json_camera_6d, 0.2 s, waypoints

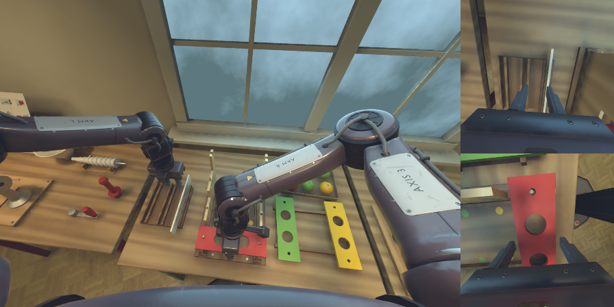R 5 289 601, 0 64 77, -10 76 -64, 88. L -218 115 692, 0 64 77, 99 10 -8, 36. Base. Head 0 50. Camera 726, 0 -64 -77
{"right": {"position": [0.005, 0.289, 0.601], "rotation": [0.995, 0.079, -0.064, -0.102, 0.764, -0.637], "gripper": 0.088}, "left": {"position": [-0.218, 0.115, 0.692], "rotation": [0.130, -0.763, 0.634, 0.991, 0.099, -0.084], "gripper": 0.036}, "base": [0.000, 0.000, 0.000], "head": [0.000, 0.873]}

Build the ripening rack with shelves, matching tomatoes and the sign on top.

{"right": {"position": [0.016, 0.273, 0.582], "rotation": [0.994, 0.083, -0.069, -0.108, 0.765, -0.635], "gripper": 0.088}, "left": {"position": [-0.217, 0.115, 0.691], "rotation": [0.130, -0.763, 0.634, 0.991, 0.100, -0.083], "gripper": 0.036}, "base": [0.000, 0.000, 0.000], "head": [0.002, 0.873]}
